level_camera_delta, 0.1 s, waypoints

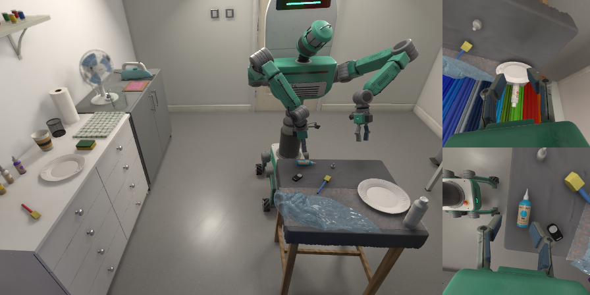R 418 892 1178, 26 97 5, -16 9 -98, 53. L 708 835 1150, 2 87 -49, 90 20 39, 41. Base. Camera 1009, -3 60 80, 100 4 0

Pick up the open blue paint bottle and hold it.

R503505496500498507500 L494507499507497502500 B500500500
